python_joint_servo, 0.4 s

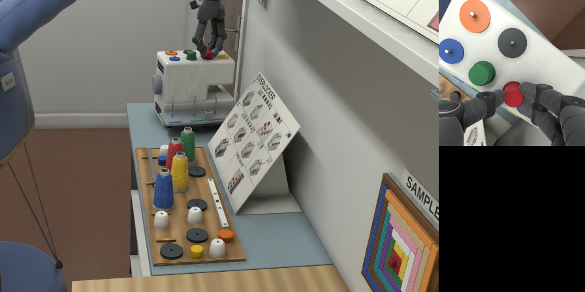R joints 133 -8 -115 76 -70 49 121, 736 250 268, -1 1 -100, 62 79 0, 17, tips 0 -21 175, 15 20 177, -15 18 177. Torso joints 471. Base. Camera 786 -1751 905, 1 90 -45, 100 3 8
arm.servo_j([2.326, -0.137, -2.010, 1.332, -1.218, 0.859, 2.120])
arm.gripper.move(0.017)
arm.move_thumb(0.000, -0.021, 0.175)
arm.move_index(0.015, 0.020, 0.177)
arm.move_middle(-0.015, 0.018, 0.177)
torso.move(0.471)
base.move(0.000, 0.000, 0.000)

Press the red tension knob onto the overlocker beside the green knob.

arm.servo_j([2.328, -0.144, -2.019, 1.328, -1.223, 0.863, 2.112])
arm.gripper.move(0.024)
arm.move_thumb(0.000, -0.024, 0.176)
arm.move_index(0.015, 0.024, 0.177)
arm.move_middle(-0.015, 0.022, 0.178)
